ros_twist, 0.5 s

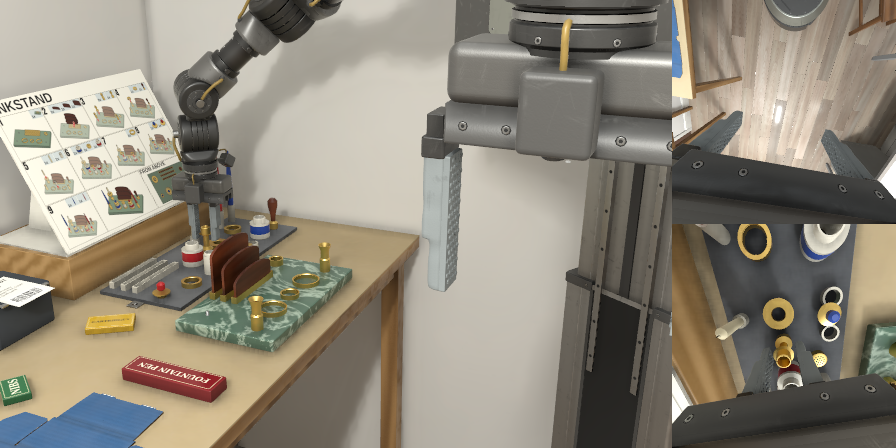R 279 -731 853, 0 0 -100, -64 77 0, 32. L 569 395 1233, 0 -1 -100, -50 87 -1, 110. Base. Camera 858 633 1398, -52 -79 -34, -83 55 -1

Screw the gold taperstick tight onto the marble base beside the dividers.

right_twist: {linear: {x: 0.003, y: 0.006, z: 0.043}, angular: {x: 0.00, y: 0.00, z: 0.02}}
right_gripper: {position: 0.015}
left_twist: {linear: {x: 0.000, y: 0.000, z: 0.000}, angular: {x: 0.00, y: 0.00, z: 0.00}}
left_gripper: {position: 0.110}
cmd_vel: {linear: {x: 0.000, y: 0.000}, angular: {z: 0.000}}
